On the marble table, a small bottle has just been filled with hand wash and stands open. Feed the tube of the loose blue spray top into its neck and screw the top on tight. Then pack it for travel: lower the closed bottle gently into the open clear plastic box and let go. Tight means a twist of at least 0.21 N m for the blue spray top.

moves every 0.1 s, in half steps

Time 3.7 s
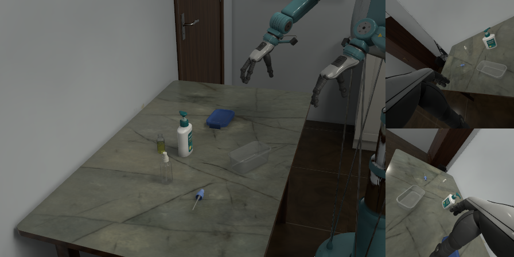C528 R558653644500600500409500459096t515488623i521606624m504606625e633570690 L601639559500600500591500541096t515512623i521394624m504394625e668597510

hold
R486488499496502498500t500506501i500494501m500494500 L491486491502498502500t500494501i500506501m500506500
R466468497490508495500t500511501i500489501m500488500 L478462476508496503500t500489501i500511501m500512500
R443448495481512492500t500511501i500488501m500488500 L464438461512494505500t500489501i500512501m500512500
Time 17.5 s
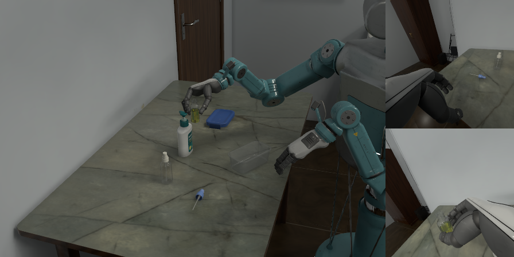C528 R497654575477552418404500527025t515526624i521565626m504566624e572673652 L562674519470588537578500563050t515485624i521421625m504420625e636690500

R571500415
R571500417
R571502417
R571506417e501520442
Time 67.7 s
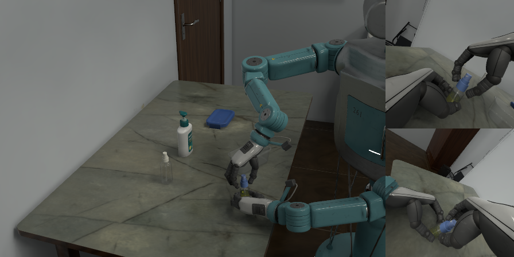C528 R531697532500600501409500458032t515524624i521571625m504572625e549634614 L533708529489531594599499512023t518473624i519435625m505435624e633687494

R500500500500396498500t500502500i500498500m500499500
R500500498500406498500t499492502i500505501e498476540
R500498498498418500500t499489502i500506501
R498498498498424500500t499493501 Lt500466486
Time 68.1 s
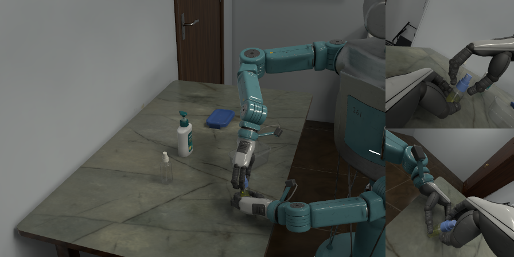C528 R532697531500600501456501410032t515524624i521571625m504571625e549630623 L533708529489531594599499512023t517473624i519435625m505435624e633687494

R496500500500428498500t500498500i500501500
R498500498500430500500
R500500496498426500500t500501500e504544478
R500500498500416500500e508556457
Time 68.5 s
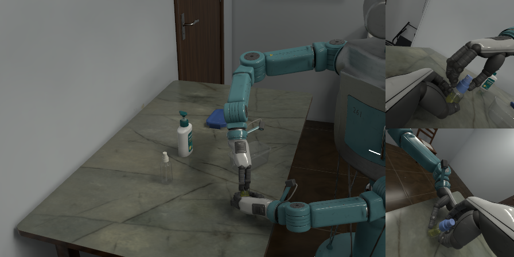C528 R531697531500600501500501400035t515522624i521572625m504571625e549635621 L533708530489531594599499512023t515472624i519435625m505434625e633687494

R502500500500414500500
R504500498498442500500
R502500498498476500500
hold
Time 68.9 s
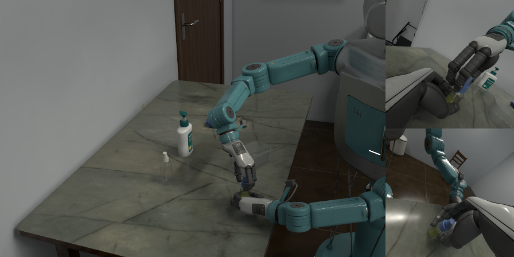C528 R531696531500600499547499412034t515522624i521572625m504571625e550641613 L533708530489531594599499512023t514472624i519435625m505434625e633687494

hold
hold
R502500500t500506500i500495500m500495500
R504500498500502500500t500511500i500489500m500489500
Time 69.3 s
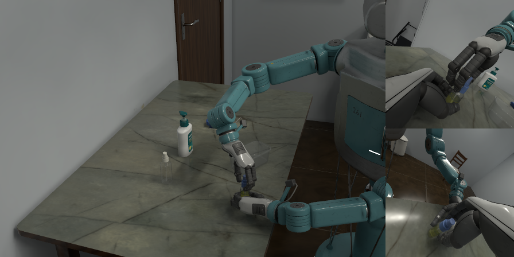C528 R531697531500600500547500412034t515522624i521571625m504571625e550641613 L533708529489531594599499512023t514472624i519435625m505434625e633687494

R504500498500504500500t500512500i500489500m500488500
Rt500503500i500498500m500499500
R500500500500504500500t502515495i499491497m500499498
Rt504527488i499483492m500495496
